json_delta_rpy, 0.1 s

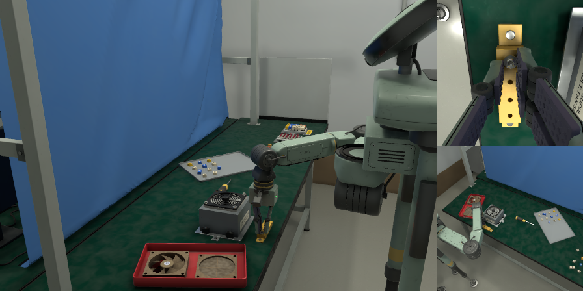R 513 -157 34, 0 0 -100, 100 -2 0, 12. Base. Camera 240 1002 712, 32 -89 -31, -94 -34 -2

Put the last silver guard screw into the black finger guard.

{"arm": {"position": {"x": 0.0, "y": -0.5, "z": -0.5}}}
